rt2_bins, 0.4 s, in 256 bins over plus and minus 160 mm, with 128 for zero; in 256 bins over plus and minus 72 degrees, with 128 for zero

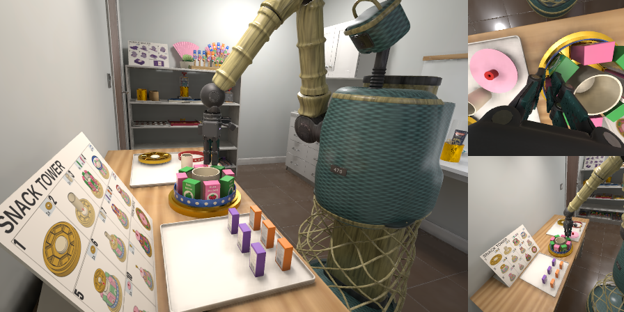R 528 -320 116, 0 0 -100, 68 73 0, 14. Camera 1007 442 400, -58 -76 -29, -80 60 5

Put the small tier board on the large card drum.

0 128 128 139 128 128 128 223
